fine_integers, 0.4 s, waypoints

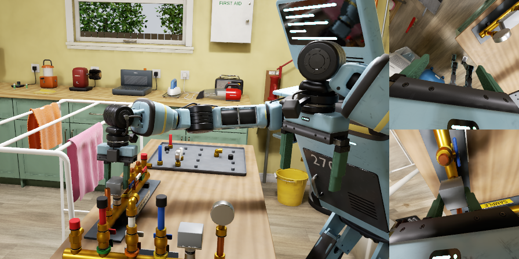R 693 -329 127, 8 10 -99, -78 63 0, 45. L 487 209 323, 0 0 -100, 0 -100 0, 110. Base. Camera 985 629 556, -49 -84 -25, -87 50 4
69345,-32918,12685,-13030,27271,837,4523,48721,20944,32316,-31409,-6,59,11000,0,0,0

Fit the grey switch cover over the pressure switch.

69339,-32913,12885,-13030,27271,837,5623,48690,20952,32313,-31410,-5,52,11000,-11,-10,-2
